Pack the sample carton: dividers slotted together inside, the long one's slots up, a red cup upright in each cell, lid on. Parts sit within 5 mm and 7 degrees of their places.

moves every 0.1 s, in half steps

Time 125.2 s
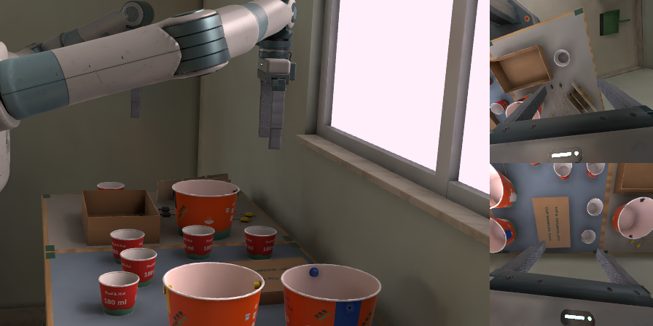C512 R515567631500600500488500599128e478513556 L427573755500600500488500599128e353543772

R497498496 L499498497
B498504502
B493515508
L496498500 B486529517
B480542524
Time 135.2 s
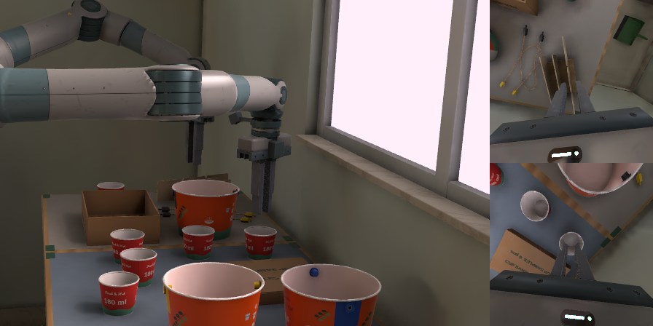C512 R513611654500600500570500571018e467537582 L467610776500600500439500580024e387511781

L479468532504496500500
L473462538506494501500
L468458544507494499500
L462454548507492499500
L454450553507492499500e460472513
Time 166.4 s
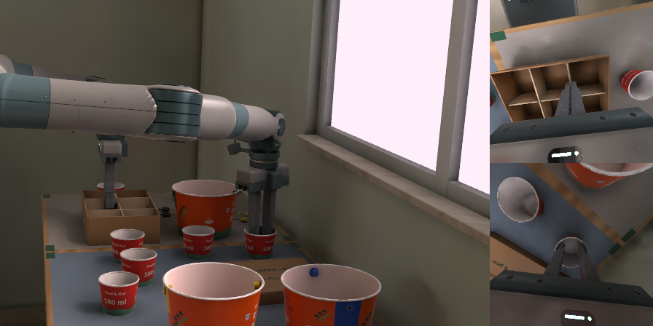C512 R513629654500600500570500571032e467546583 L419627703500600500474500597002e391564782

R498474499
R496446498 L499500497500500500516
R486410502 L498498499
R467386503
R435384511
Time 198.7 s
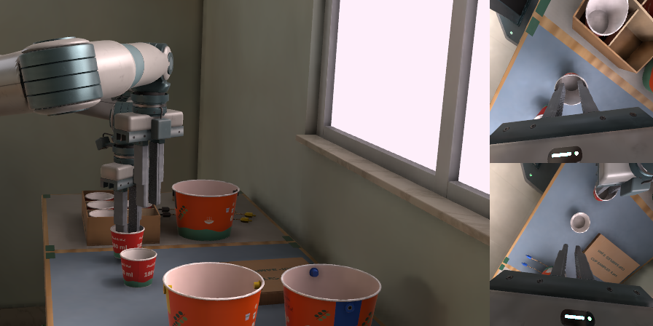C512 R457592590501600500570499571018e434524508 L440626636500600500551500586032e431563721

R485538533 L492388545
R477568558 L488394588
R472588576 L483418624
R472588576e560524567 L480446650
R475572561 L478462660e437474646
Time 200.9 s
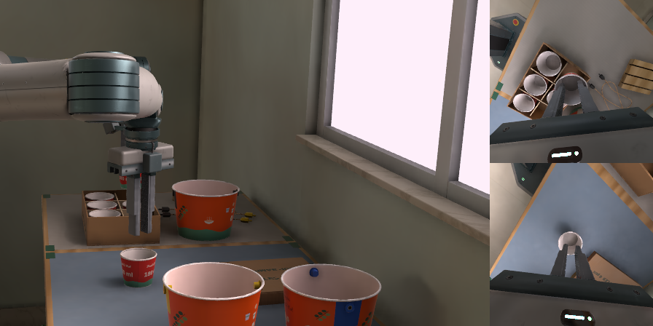C512 R451611606500600500570500571018e447529522 L431607717500600500551500586032e386552788

R498498499
hold
hold
hold
R496522498 L498528499
R497546496 L500560500
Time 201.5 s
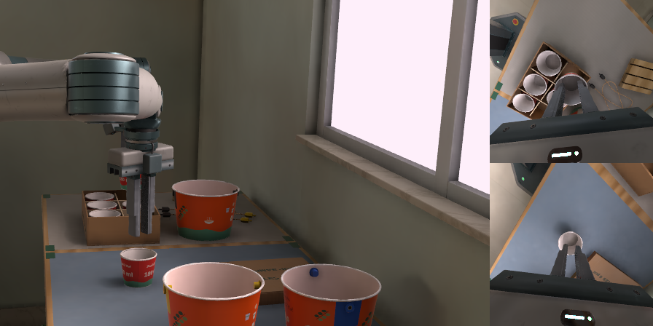C512 R451613605500600500570500571018e447529522 L431609717500600500551500586032e386552788

R496576495 L501594498
R497586496 L503604499
R496578498 L501588498e492544498
R496556498 L498560499
R496528498 L498530499
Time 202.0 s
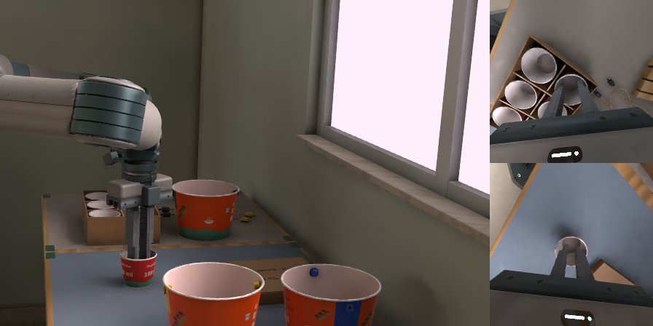C512 R451628605500600500570500571018e448538523 L432627717500600500551500586032e385562787

R496510498500500500516 L498514499
hold
hold
hold
L497500501500498500497
hold
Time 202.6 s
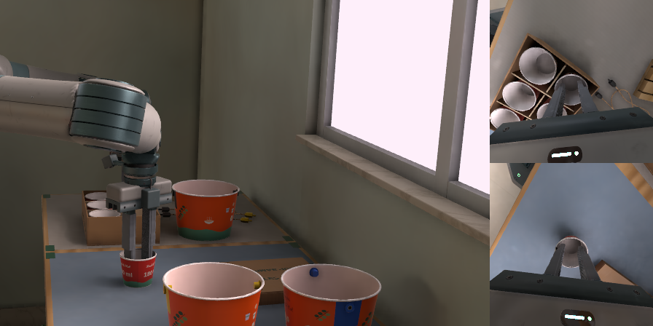C512 R451629605500600500570500571032e448539523 L432629717500600500551500586029e384563787

hold
hold
R498494499 L498498499500500500489
R498474499
R498448504 L498496499
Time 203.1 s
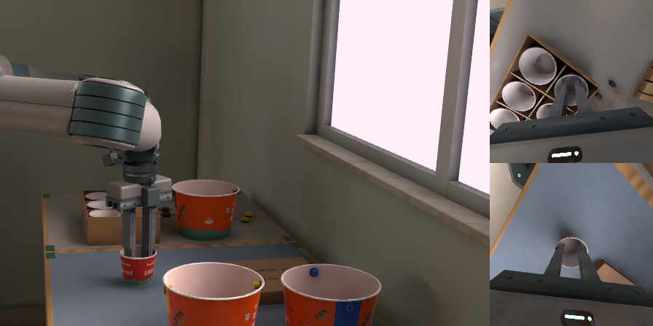C512 R451627604500600500570500571032e448539522 L432629717500600500550500586018e384563787

R498414517e503446515 L498484499
R494392537 L498468499
R489398573 L499446502
R485420607 L501426503
R481446632 L505406512
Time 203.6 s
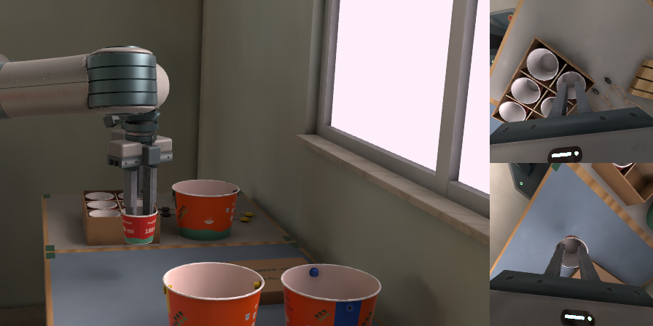C512 R450610615500600500570500571032e452527531 L432621717500600500550500587018e385560788

R481462644e559462655 L514396525
R480474647 L526398545
R479480649 L533408558
R477490648 L533430558
R477498648e521496658 L528448546
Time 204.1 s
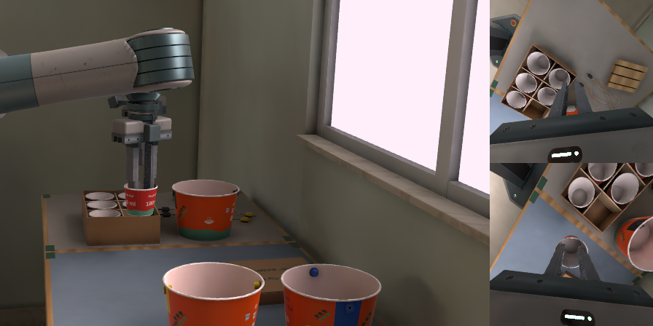C512 R446604646499600499570501571032e463521564 L437602726500600500550500586018e383549790

R480506647 L517470527
R482512642
R483516620
R487518590 L498498499501500498500
R491512552
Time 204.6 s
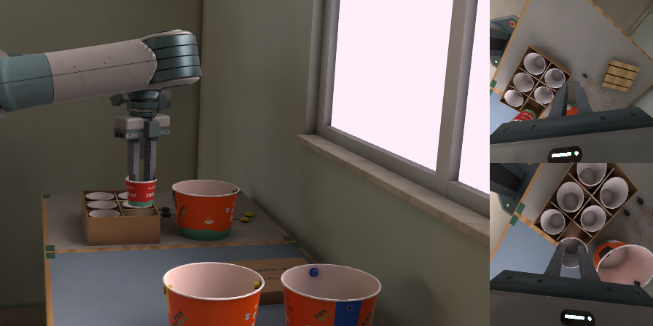C512 R442606674499600499570501571032e464523594 L439598729500600500550500586018e383547790

hold
hold
R501498498501500498500
hold
hold
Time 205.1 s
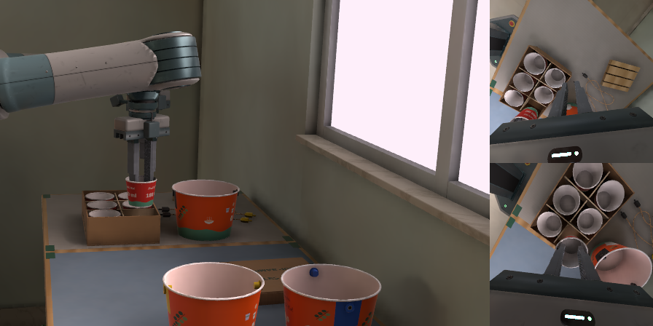C512 R442607677500600500570500571032e464523597 L439598729500600500550500586018e383547790

hold
hold
R497528496
R497560496
R496594495e507558513
R497604496e506566514
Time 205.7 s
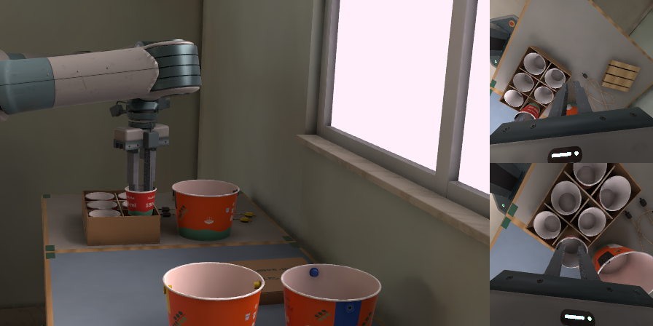C512 R442615677500600500570500571032e465528598 L439598729500600500550500586018e383547790

R497586496e505554507
R496560498e503540508
R496530498
R498514499
hold
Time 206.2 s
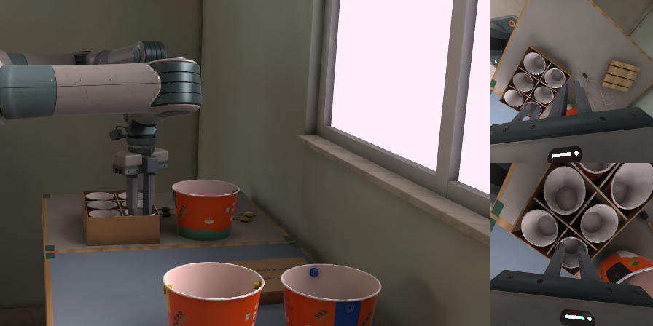C512 R442628677500600500570500571032e465536599 L439598729500600500550500586018e383547790

hold
R499500497 L499498497
R499500497500502500497
hold
hold
hold
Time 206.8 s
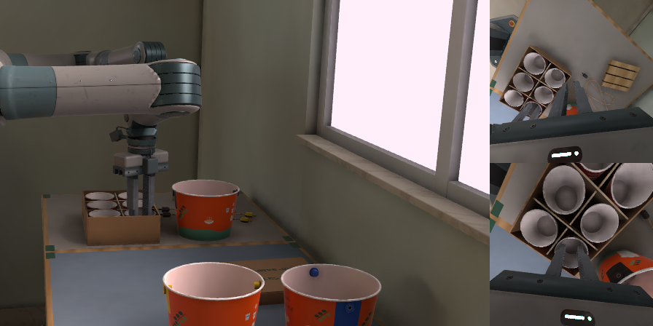C512 R442629677500600500571501571029e465536599 L439598729500600500550500586018e383547790

R499498497501500498489
hold
R499496497
R498484499
R498470499
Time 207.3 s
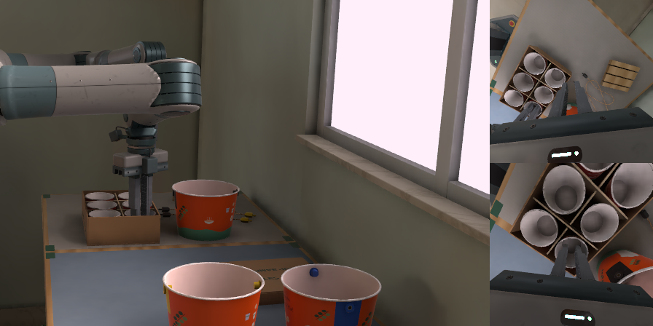C512 R442628676500600500571500571018e465536599 L439598729500600500550500586018e383547790

R498446499
R500428496
R510414489
R519416481
R529436475
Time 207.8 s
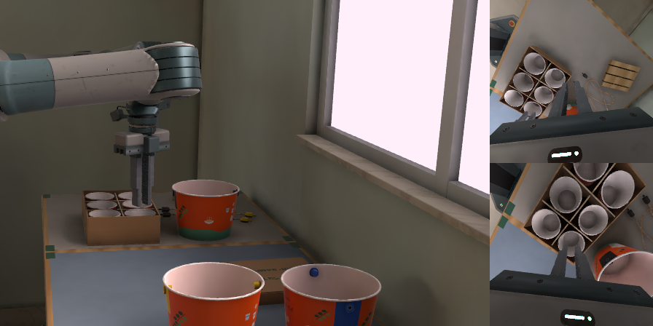C512 R443614675501600500571500571018e465527596 L439598729500600500550500586018e383547790

R529462475
R522482480
R510494489
hold
hold
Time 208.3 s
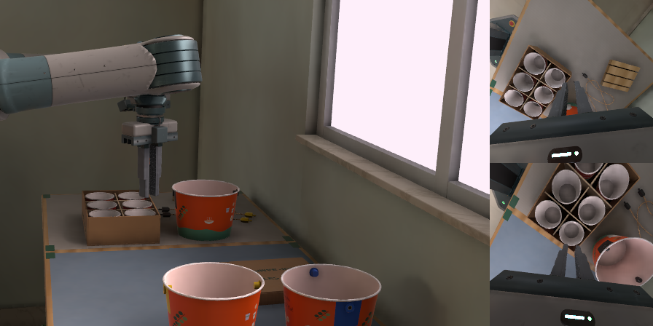C512 R447609672500600500571500571018e465525591 L439598729500600500550500586018e383547790

hold
hold
hold
R498498495
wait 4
B502497497
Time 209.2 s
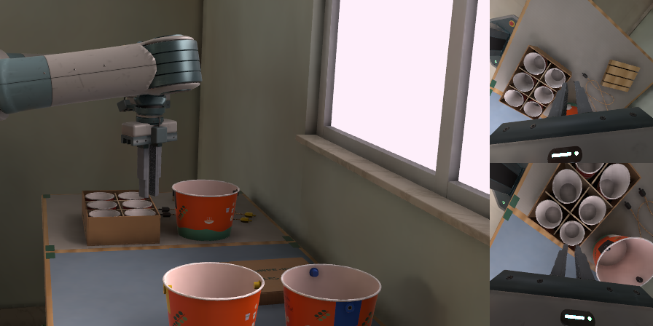C512 R447609672500600500571500571018e465525591 L439598729500600500550500586018e383547790

B507487489
R502500496 B515473477
B523460467
B528451459
B529447456
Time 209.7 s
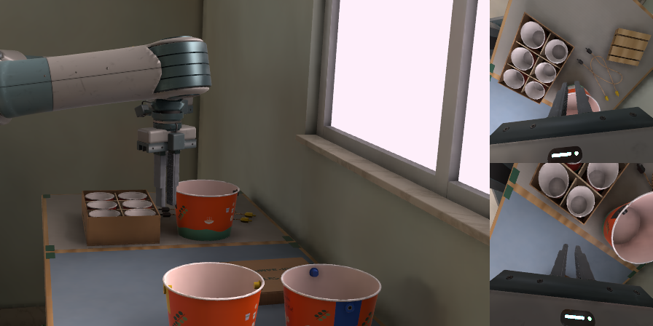C512 R462610649500600500577500564018e472525566 L459598707500600500558500582018e408547772

B528448456
B525455461
B520465469
B512478480
hold
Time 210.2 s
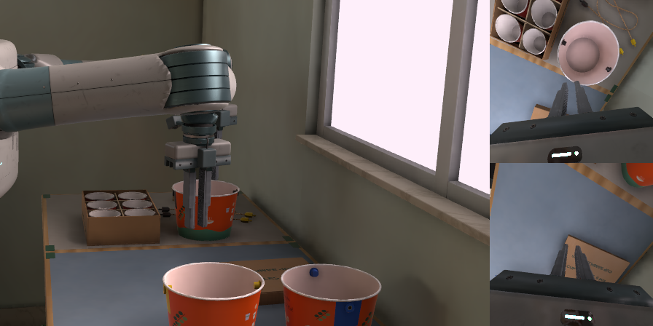C512 R478610615500600500584500555018e479525532 L482598673500600500567500574018e440547744

hold
hold
hold
hold
hold
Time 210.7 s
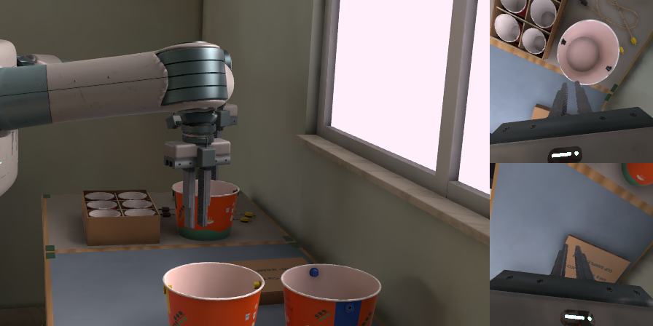C512 R479609615500600500584500554018e479525532 L483598673500600500567500574018e440547744

R497498496
hold
hold
hold
hold
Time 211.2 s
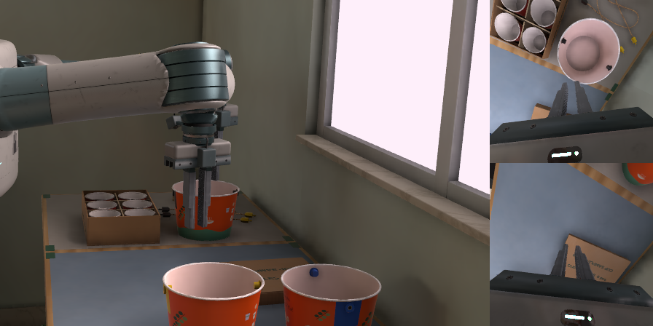C512 R479609615500600500584500554018e479525531 L483598673500600500567500574018e440547744

R494502490500518500505 L516504482501492498504
R490506481500538500515 L535510464502482496513
R483512468500566500500 L564520439502470492500
R478516459503584499511 L586528418501460489509
R473520452503598499500 L600532408502452488500
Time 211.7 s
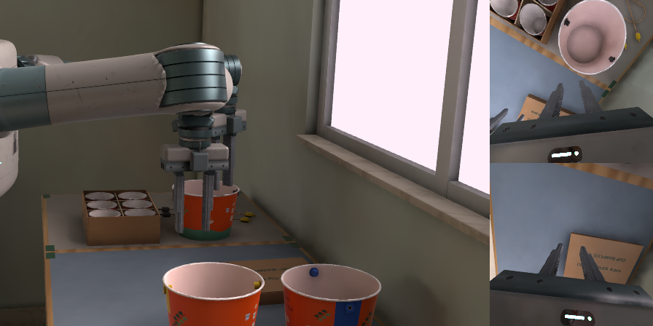C512 R477611611500600500597500526044e478525528 L492601664503600501556498583040e448549736

R471520451500602500510e493500458 L605534403500450487509
R471520451500604500500e493502462 L606534402501448485500
R472518454500604500510e492500460 L606534402499450484509
R471520451500606500500e491504457 L606534402498450483500
R471520451502606501511e490510459 L606534402498450483509
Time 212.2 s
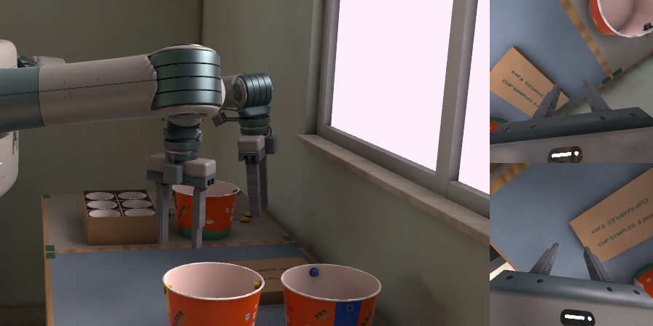C512 R471616601501600500588500453064e476525519 L514609644511599504522494597058e463552714

R473520452502606501500e489510460 L607534403496448482500
R472518454500602500505 L607532403496448482509
R476516460500588500500 L607534403494450481500
R480512469500568500500 L603532407493452483504
R487508482500542500500 L586528421495460484500
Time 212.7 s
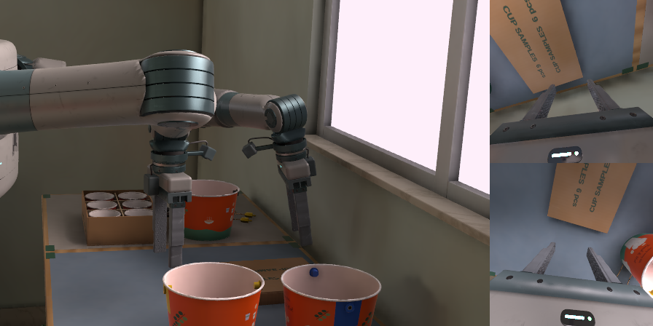C512 R466620592500600500538500407080e474527511 L537617624520598507485496599080e472556687

L567520440496468487500
L539510464497482489500
L519504485
hold
hold
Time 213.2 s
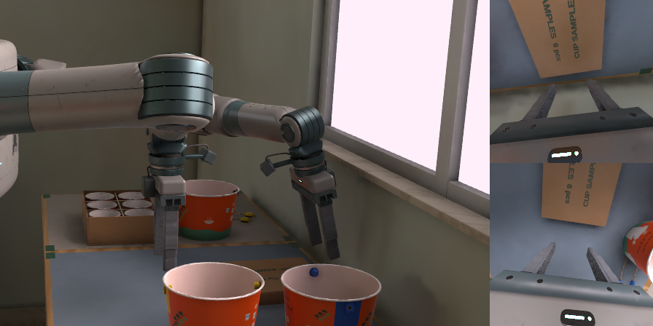C512 R465620590500600500529500404080e474528510 L546620615524597508471499596080e473558675

hold
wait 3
R498498504
hold
hold
hold
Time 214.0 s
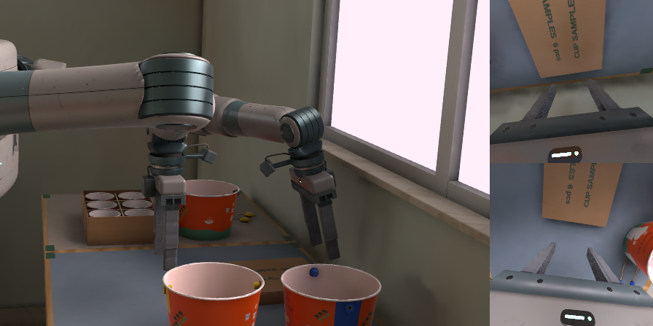C512 R465620591500600500530500404080e474528511 L546620615525597508471500596080e473558675

hold
R501516503 L501516503e502502492
R503536504 L506534505
R503556504499500502500 L510554507
R501562503e509544509 L512562506
R499558502e507542508 L511558506
